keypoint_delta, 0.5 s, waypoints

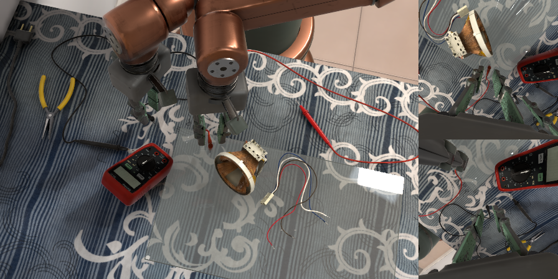R -77 990 499, 2 100 0, -62 2 -78, 26. L 44 988 447, -1 100 -7, -99 -2 -13, 26. Camera 1805, 4 91 40, 100 -4 0

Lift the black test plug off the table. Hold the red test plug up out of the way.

R501523501500501499500501499 L500523497499500500499501500
